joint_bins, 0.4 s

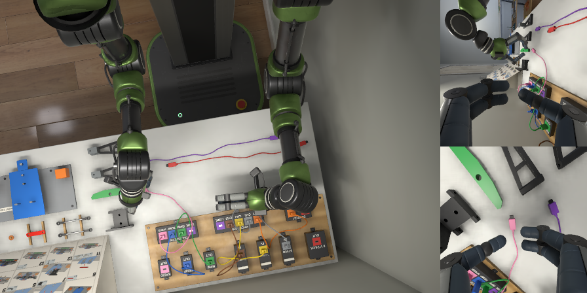R joints 0 -7 129 -16 -87 -155, 446 -247 44, -1 4 -100, -87 48 2, 21, tips 0 -20 130, 12 18 130, -12 18 131. L joints -7 15 104 38 -110 -72, 517 -35 155, -8 -96 -25, 7 25 -97, 14, tips 0 16 129, 12 -15 130, -12 -15 130. Torso joints 575. Base. Camera 461 -22 1401, -7 2 -100, 18 98 0

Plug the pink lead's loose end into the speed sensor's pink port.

127 126 128 126 131 129 42 128 128 128 128 128 128 128 128 128 128 128 128 128 128 128 28 128 128 128 128 128 128 128 128 128 128 128 128 128
